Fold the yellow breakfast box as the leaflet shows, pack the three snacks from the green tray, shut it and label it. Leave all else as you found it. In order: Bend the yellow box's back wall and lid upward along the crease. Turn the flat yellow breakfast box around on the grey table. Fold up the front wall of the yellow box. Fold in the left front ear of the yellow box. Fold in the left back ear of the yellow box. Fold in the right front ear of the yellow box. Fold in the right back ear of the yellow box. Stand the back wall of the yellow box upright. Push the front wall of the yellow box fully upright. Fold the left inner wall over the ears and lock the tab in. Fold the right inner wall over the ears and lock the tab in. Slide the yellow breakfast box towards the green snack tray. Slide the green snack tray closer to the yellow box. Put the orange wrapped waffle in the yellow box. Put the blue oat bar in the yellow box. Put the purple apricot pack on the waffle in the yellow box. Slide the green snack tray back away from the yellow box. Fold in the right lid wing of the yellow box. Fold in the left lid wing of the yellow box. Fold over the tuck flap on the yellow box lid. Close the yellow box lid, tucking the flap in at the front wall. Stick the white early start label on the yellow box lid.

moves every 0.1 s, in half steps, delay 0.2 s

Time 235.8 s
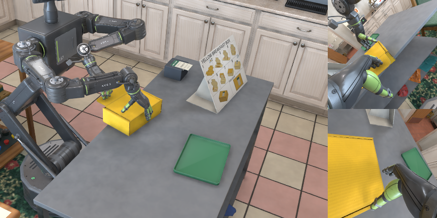C536 R490769597469595502594530515096t515488623i521604625m504606625r488607621l472605602e414717561 L442767636510599491430513570090t515506625i521401625m504401625r487400621l472401605e484704695

L489534509
L489544509m501504501
Rt501504502 L491548510500502500500m501506501e498532492
L496550508498502500500e498532494
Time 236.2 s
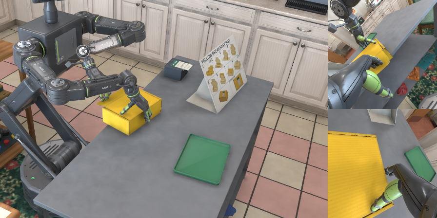C536 R490772598469595502594530515096t514484622i521604625m504606625r488607621l472605602e414718561 L440773637510599492431513571091t515506625i521401625m504398624r487400621l472401605e483708693

Rt502504502e496504498 L496548506498502502500m500503501e500532498
Rt503505502 L496544506m500501501e500534502
R496504498500498500500 L496540504m500498500e500530500
R499502488498490508500 L498524502e498516498
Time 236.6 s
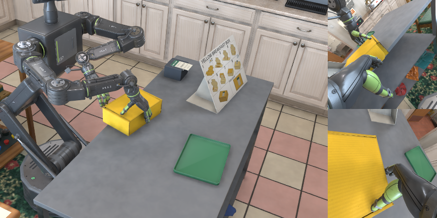C536 R490772598469595502594531515096t513486622i521604625m504606625r488607621l472605602e414718561 L439783639510599490432514572089t515506625i521400625m504404626r488402621l472401605e483715692

R501498478495482516500t503505502 Lm500497500
R501496474497478514500
R499496476502476506500 Lm499497500
R493498480504476492500t498498499 Lm499497499
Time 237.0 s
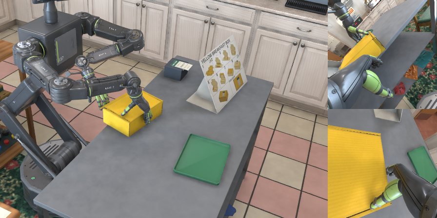C536 R490772594461592496589539524096t517491624i521605624m504606625r488607621l472605602e417718564 L438786639510599490432514572089t515506625i521400625m504402626r488401621l472401605e483717691

R489502483507476482500t498497499i501501500 L500500500m499497499
R487506483509478478500
R487510485511478477500t498499500e456518470 L502496498
R487510485511478477500i502498501 L510484493m500497500
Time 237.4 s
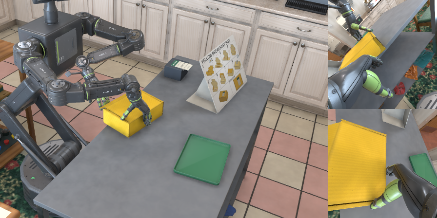C536 R489772590468595494587532539096t516487623i520607624m504606625r488607621l472605602e414719561 L438786639510599490432514572090t515506625i521400625m504401625r488401621l472401605e483717691

R487510485509478478500 L519470485
R490506493507486486500i503495502 L523460483
Rt500502501 L523454485m499493499
Ri504494503 L521454487e505460518
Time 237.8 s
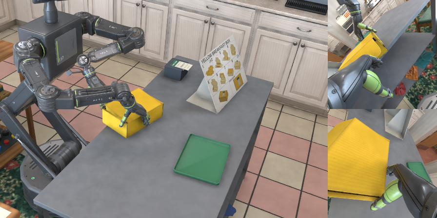C536 R488775586485599498584514553096t515486622i519609623m504606625r488607621l472605602e404724555 L441781636509599490432513572089t515506625i521400625m504404626r488401621l472401605e484713694

Rt499503501i504495502 L521456487m499493498e505460518
Rt499504501i504494502 L523456485m499494498e503466520
Rt499505501i504495502 L523456483e505466522
L523460483e503468520
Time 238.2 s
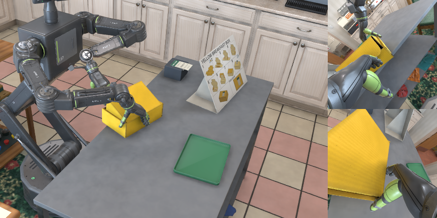C536 R488774586485599498584514553096t516485622i520606624m504606625r488607621l472605602e404724555 L444773634510599490433513573090t515506625i521401625m504400625r488401621l472401605e484707696

L525462481m499497500e503472520
Rt499503501i503499500 L529468479e503478520
L533474478m499498500e503486518
Ri502499500 L535478476m499499500e503490516
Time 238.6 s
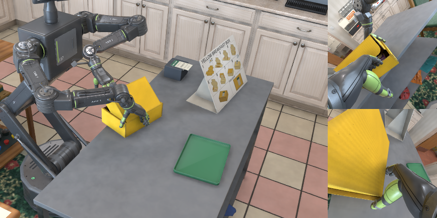C536 R488775586485599498584513553096t515488623i522604625m504606625r488607621l472605602e404724555 L450765630510599491432513573092t515506625i521401625m504398625r488401621l472401605e485700701

Ri502501500 L537482474m499500500e503488516
L535484474m500501500e501492512
Rt499504501i501503499 L535484474498500500500e501494510
Ri501502499 L535482474m500501500e500492506
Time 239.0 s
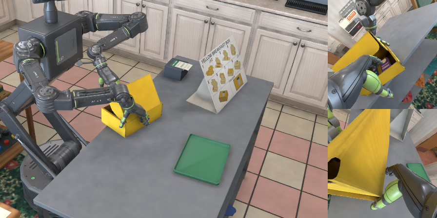C536 R487775586485599498584513553096t515488623i522603625m504606625r488607621l472605602e404724555 L458761624510599491432514572091t515506625i521400625m504398625r488401621l472401605e485697703

Ri501502499 L533482478m500501500
Rt501503500 L521486487
Ri500504499 L504492498
Rt502502500i500505498 L481490517
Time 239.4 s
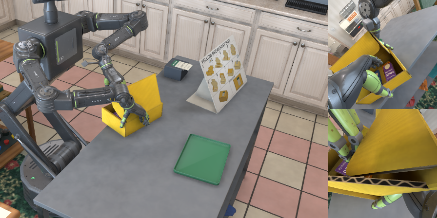C536 R488774586485599498583514554096t513490623i522603625m504606625r488607621l472605602e404724555 L464759620510599490433514572090t515506625i521400625m504401625r488401621l472401605e485696704

R500494504i500505498 L460486532
R508456500500498500500 L452482538
R518418503502496500500t502501501i500501500 L450482539e494484496
R521414527506490498500t501498500i499499500 L448482539e494480494
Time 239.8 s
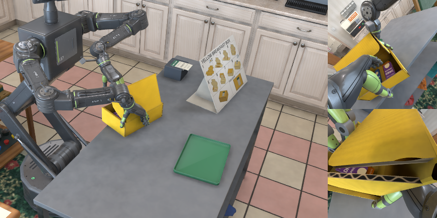C536 R488772586484599499583514555096t515492623i522608623m504606625r488607621l472605602e405723555 L458756624510599489432515572090t515506625i521401625m504401625r488401621l472401605e485694705

R519432555510484497500t500496500i499498501 L452484540e492482492
R516448571514482497500 L471490525
R514452577514480497500
R514456579514480497500 L496500504
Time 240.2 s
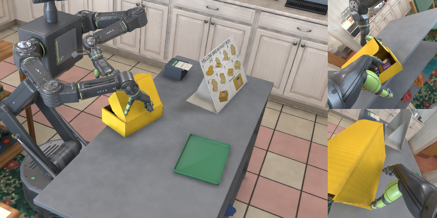C536 R492756596486599505577508563096t515488623i521607624m504606625r488607621l472605602e411718559 L449753631510599489432515572090t515506625i521401625m504400625r488401621l472401605e484691703

R512458575514480497500
R506474548510488499500 L498498502
R501490518
hold
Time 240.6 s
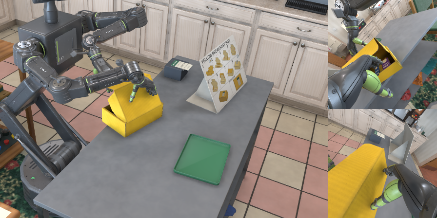C536 R495749610487598511568501573096t515488623i521606624m504606625r488607621l472605602e417718564 L449753631510599490432514572090t515506625i521401625m504400625r488401621l472401605e484691703

Lm500501500
hold
hold
R497508486500508500500i501499500
R493518474500516500500e479502481
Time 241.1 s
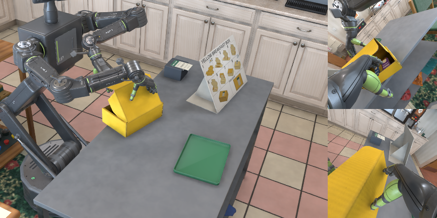C536 R495749610487598512568500573096t515488623i521606624m504606625r488607621l472605602e418718565 L449753631510599490432514572090t515506625i521401625m504401625r488401621l472401605e483691703

R487520481498516498500 Lm500499500
R484514501496508496500i500501500 L500500500
R481516513494502496500t501499500 L508510496500508500500
R479520519494500496500t505499500 L518520491500516500500
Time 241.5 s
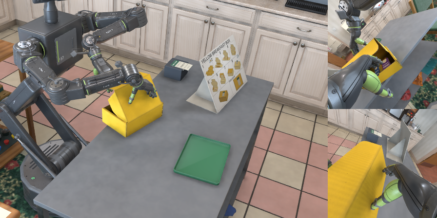C536 R494752607489599513575499567096t513489623i522605624m504606625r488607621l472605602e413718560 L449753631510599490432514572090t515506625i521401625m504402625r488401621l472401605e484691703

R483520515t509499501 L523526487500514500500m500496499
Rt513500501 L523526485500508500500m500494499
Rt516500502 L519524483m500492498
Rt519501502 L517522485m499490498
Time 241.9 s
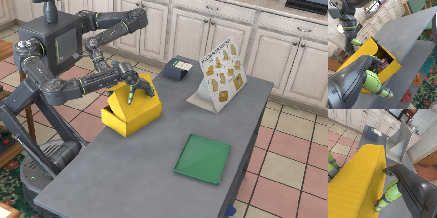C536 R492752608493599509575499567096t504487621i519606624m504606625r488607621l472605602e412718559 L451758630509599489439514578087t515506625i521401625m504406626r488401621l472401605e485695706

Rt520502503i503499501 L511510491m499490498
Rt520504503 L506500496m499490498
R492508508t516505502i501499500 L502498500m499492498
R489506509500502498500t511505502i499500500 L500500502
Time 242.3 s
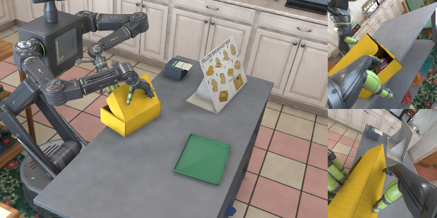C536 R491754609491599509574501567096t515485622i522606624m504606625r488607621l472605602e412719559 L454763627509599489440514579090t515506625i521401625m504401625r488401621l472401605e486699706

R489508511498502496500t507504501 L498502502m499495499
R491510512498502496500 L500504502m500497499
R491510512498502498500t503503501 L500504502
R491512512498502498500t502503501 L500502502
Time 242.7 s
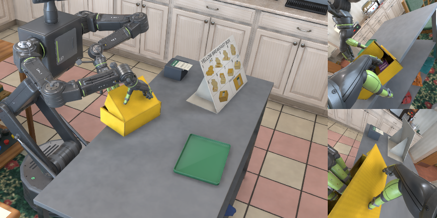C536 R490756610493599508574500567096t522487623i521606624m504606625r488607621l472605602e410720558 L453764627509599489440514579091t515506625i521401625m504398625r488401621l472401605e486700706

R491514512498502498500t501504501 L500500502m500497500
R491516510498500498500t501504501 L498498502
R490518507498500498500t501505502 L498498502m499498500
R492520508 L498498502
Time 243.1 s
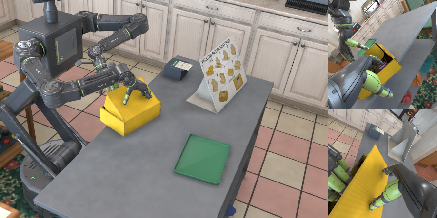C536 R489757611494600506575500566096t519486623i521605624m504606625r488607621l472605602e410720558 L453765628509599489440514579091t515506625i521401625m504399625r488401621l472401605e486701706

R494518506500502498500t502506502
Rt503507502
Lm499495498
hold
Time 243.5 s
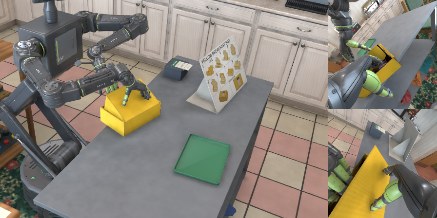C536 R488758612494600504575502566096t515486622i521605624m504606625r488607621l472605602e410720558 L452766629509599489440514579090t515506625i521401625m504402626r488401621l472401605e486701706

Rt504508503
Rt504508503
Ri500501500 Lm499494498
Rt504509503 Lm500493498
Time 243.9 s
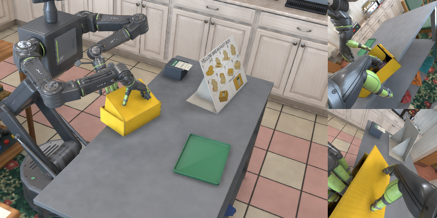C536 R488758612494600504575502566096t515486622i521606624m504606625r488607621l472605602e410720558 L452766629509599489440514579089t515506625i521401625m504402625r488401621l472401605e486701706

R494514502502500496500 L500494500e498492500
R494518502 L496494502e498492498
R492522504 L494496502e498494496
R494522502i501501500 L494496500m499493499
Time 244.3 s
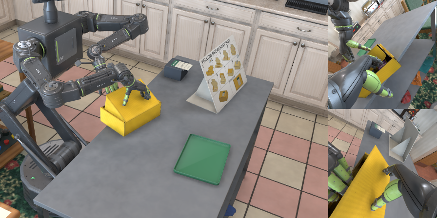C536 R488759612495600503575501566096t515487623i521606624m504606625r488607621l472605602e409721558 L452766629509599489440514578090t515506625i521401625m504401625r488401621l472401605e486701705

R494522502500502498500 L496496500
R496522502500502496500 L496494502
R496518504500500496500t506507502 L496494504
R496518504500500496500 L496494504
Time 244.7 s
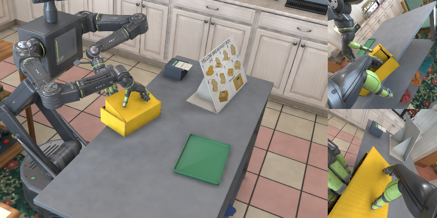C536 R487761612496600503575501566096t514489623i521607624m504606625r488607621l472605602e409722557 L450766630509599489440514579090t515506625i521401625m504401625r488401621l472401605e486700704

Ri500499500
Rt505506502 Lm500492499
Rt505505502
L502496500
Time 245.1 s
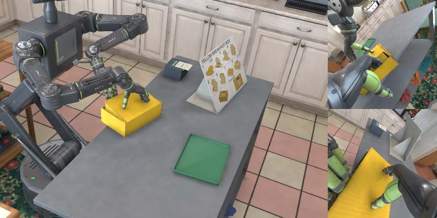C536 R487763612497600502575501566096t515489623i521606624m504606625r488607621l472605602e408722557 L449766630509599489440514578090t515506625i521401625m504402625r488401621l472401605e486700704

Rt505504501
L500492506500500500500m499492498
L492480534506500502500
R496506504t505504501 L495466560512504505500
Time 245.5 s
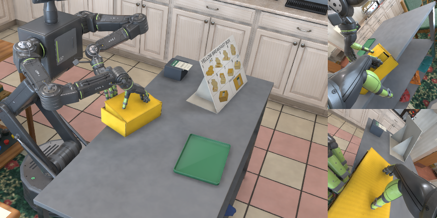C536 R487763612497600502575501566096t515489623i521606624m504606625r488607621l472605602e408722557 L449766630508599489440514578090t515506625i521401625m504401626r488401621l472401605e486700705

R496504506t502503501 L519462567514512509500m500502501
R496502508500500498500t501501501 L551464563510520509500m501506502e503470642
R498504508t500501500 L575468558500526504500m501506501
R498504506498498498500t501500500 L587470553494528500500
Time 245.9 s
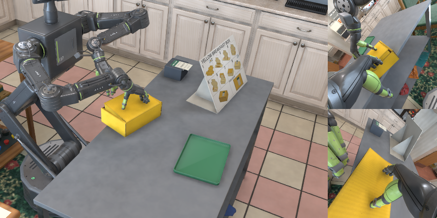C536 R487764612498600502575500566096t518491624i521606624m504606625r488607621l472605602e407723557 L452759642504600497444505583093t515506625i521401625m503395624r488401621l472401605e486694724

R498506504t501500500 L592472547496528498500m500502500
R496506504498500498500 L592472543500528500500
R496508504t500499500 L592472541504528500500
R496506502 L594472541506528500500
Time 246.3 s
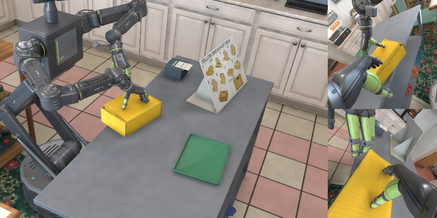C536 R487765613499600501574500567096t517489624i521606624m504606625r488607621l472605602e407723557 L470753653503600495461506592090t515506625i521401625m504400625r488401621l472401605e480695753

R496504502500498500500t499499500 L594472543506530502500
L582474540506528502500
L547484524
Rt499500500 L514492507502506500500
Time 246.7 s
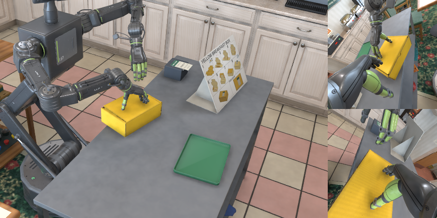C536 R486766613500600501574499567096t516489623i521606624m503606625r488607621l472605602e407724556 L490748662500600498481502598090t515506625i521401625m504401625r488401621l472401605e476697762

Rt499500500m501501500
hold
L496500500
Rt499499499
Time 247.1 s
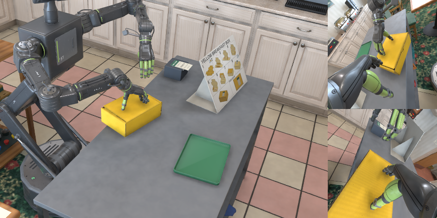C536 R486766613500600501574499567096t516488623i521606624m503606625r488607621l472605602e407724556 L494746664499600500486500599090t515506625i521401625m504401625r488401621l472401605e476698762

L496500500
L496500498e500492496
Rt499499500m502500500
Rt499500500
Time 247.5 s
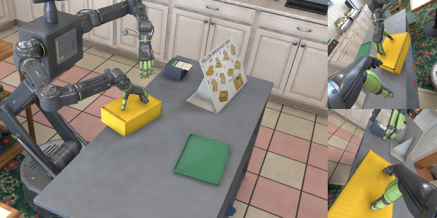C536 R486766613500600501574499567096t515488623i521606624m504607625r488607621l472605602e407724556 L494747664500600500486500599090t515506625i521401625m504401625r488401621l472401605e476698762

Rt500501501
Rm501500501
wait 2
R496512502498500500500
R496522502m500499500
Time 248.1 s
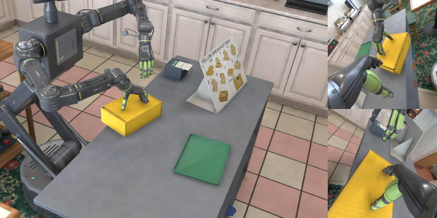C536 R486766613500600501574499567096t515488623i521606624m504607625r488607621l472605602e407724556 L494747664500600500486500599090t515506625i521401625m504401625r488401621l472401605e476697762

R496520502
R496512500
R492488496
R486458491m501499501e498468494
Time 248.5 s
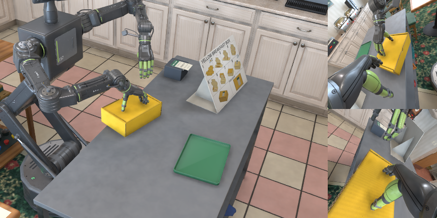C536 R486767613502600501574498567096t515488623i521606624m504607625r488607621l472605602e406725556 L494747664500600500486500599090t515506625i521401625m504401625r488401621l472401605e476697762

R469440480498500502500e477462481
R446442469
R434450461m499500500
R432454458
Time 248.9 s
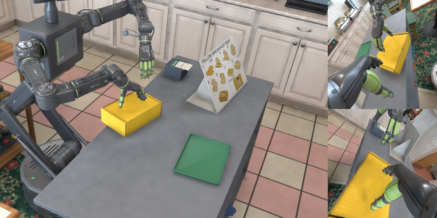C536 R480758610500600500574500567096t515488623i521606624m505606626r488607621l472605602e401719552 L494747664499600500486500599090t515506625i521401625m504401625r488401621l472401605e476697762

R454470470
hold
R498498500
hold
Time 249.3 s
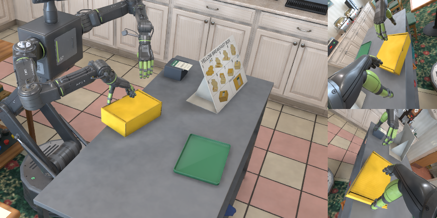C536 R470752603501600500574499567096t515488623i521606624m504606626r488607621l472605602e392717548 L494747664500600500486500599090t515506625i521401625m504401625r488401621l472401605e476696762

hold
hold
hold
hold
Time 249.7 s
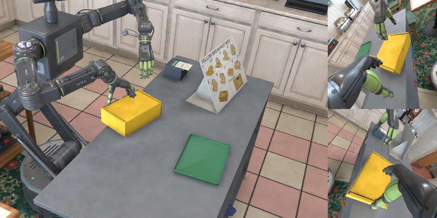C536 R471752604500600500574500567096t515488623i521606624m504606626r488607621l472605602e392717548 L494747664500600500486500599090t515506625i521401625m504401625r488401621l472401605e476696762

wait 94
R498496500
R498488500e502488500 L498488500e500492498
R498474500e502474500 L498474500e500478498
R498458502e502466500 L498458500e500466498
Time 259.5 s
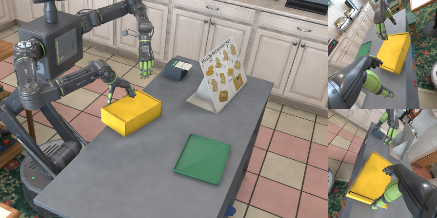C536 R471751603500600500574500567096t515488623i521606624m504606626r488607621l472605602e392716548 L494746664500600500486500599090t515506625i521401625m504401625r488401621l472401605e475696762

R498454502e502464502 L498454500e502464498
R498456500e502460500 L498456502e502460498
R498456500e502456500 L498454502e500456500
R498460500e502460500 L496458500e500458498
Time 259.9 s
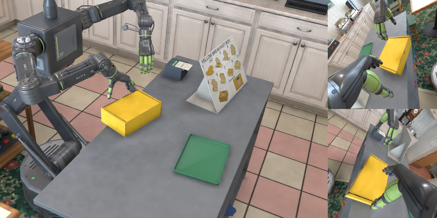C536 R471742604500600500574500567096t515488623i521606624m504606626r488607621l472605602e392708548 L494737664500600500486500599090t515506625i521401625m504401625r488401621l472401605e475688762

R498462502e502464500 L496462500e502464498
R498462502e502462500 L498462500e502462498
R498466502e500462500 L498466502e502462498
R496480500e500476500 L498480502e502474498
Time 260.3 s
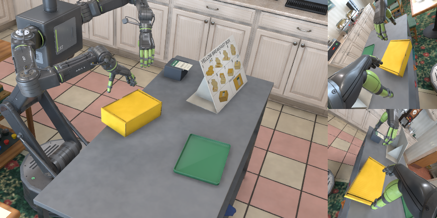C536 R471734604500600500574500567096t515488623i521606624m504606626r488607621l472605602e392699548 L494729664500600500486500599090t515506625i521401625m504401625r488401621l472401605e475680762

hold
hold
hold
hold
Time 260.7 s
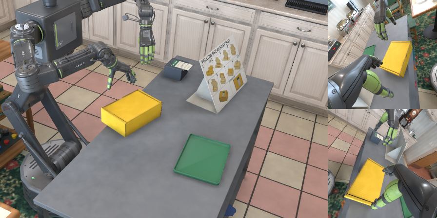C536 R471732603500600500574500567096t515488623i521606624m504606626r488607621l472605602e392696548 L494727664499600500486500599090t515506625i521401625m504401625r488401621l472401605e476676762

hold
L498498500
hold
Li499500500m500502500
Lt500502500i498498500m500521496r500511501l500503501
Lt500504499i496495499m500541481r500538491l503527505
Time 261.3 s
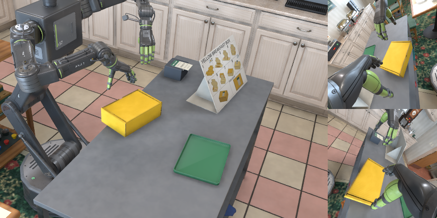C536 R471731603500600500574500567096t515488623i521606624m504606626r488607621l472605602e392696548 L494727664500600500486500599090t515506625i521401625m504401625r488401621l472401605e476676762

Lt500505499i495495499m502548460r502554467l506553490
Lt500505499i496497499m502533456r503545451l507555463
Lm502514470r502521459l504530452
Lr501504480l501508468
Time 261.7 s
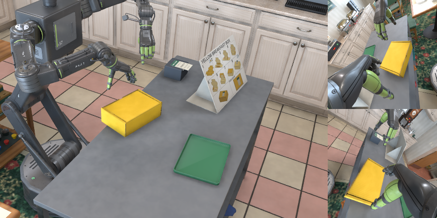C536 R471731603500600500574500567096t515488623i521606624m504606626r488607621l472605602e392696548 L494727664500600500486500599073t515510624i516396624m505450596r488450600l476444604e476676762

Lm500501496r500500494l500499489
Lr500500498l501500498
Lm500500499r500500498l501500498
Lr500500498
R502510496498494502500 L509494516500492498500t500483502i500516502r500499497l500499498
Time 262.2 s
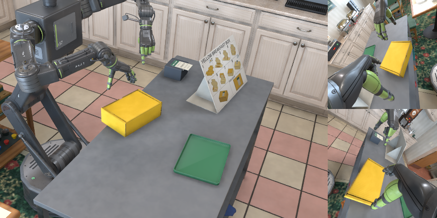C536 R471731603500600500574500567096t515488623i521606624m504606626r488607621l472605602e392696548 L494727664500600500486500599072t515512623i515395624m506457574r490460569l479462562e476676762

R507534488493486510500 L532488544500478498500
R511550483491480514500 L547482565498466500500t500485501i500514501
R513554483493478516500 L552482571498462500500t500490500i500510500
R511554483493478516500 L552482571498462498500t500489500i500510500
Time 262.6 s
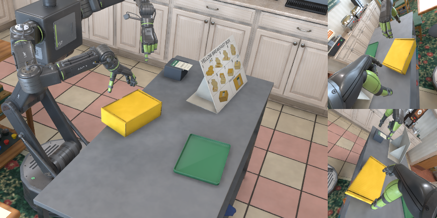C536 R472738601495600496568507573096t515488623i521606624m504606626r488607621l472605602e395698549 L500725672500600499471501596048t515496625i515411626m506457574r490460566l479461560e472678768

R511556481491478514500 L553482569498462498500t500488500i500509500
R507544484493484510500 L551480567498464498500t500490500i500510500
R500520492496492506500 L551480567500464498500t500492499i500505499e475502527
L551482569500462498500t500498499i500505499
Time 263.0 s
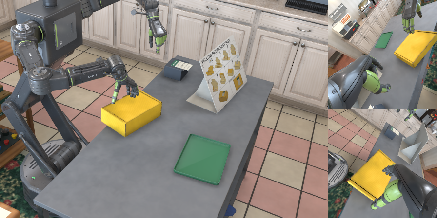C536 R474749597485598490555517582096t515488623i521606624m504606626r488607621l472605602e402702553 L512721687502600497446503584029t515483625i515422626m506457574r490460566l479461560e465681777

L549482569498462498500t500501500i500502500
L551482567498464498500t500495499i500510499m500500499r500500499l500500499
L551482567500464498500t500498500i500501500m500499500r500501500l500500499
L551482567500462498500t500488498i501511498m500500499r500500499l500500499
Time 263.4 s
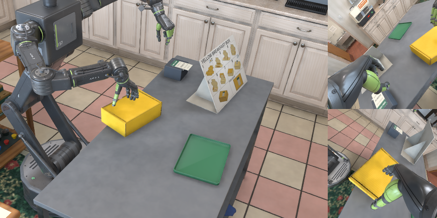C536 R474750597485598489554518582096t515488623i521606624m504606626r488607621l472605602e403702554 L523718702503600496425505566023t515480624i515429625m506457574r490460566l479461560e460682782

L551480567500462496500t500501501i500496501m500500501r500500501l500500501
L551480567500462496500r500499500l500500501
L551482567500464498500i499494501
L551482567500464498500
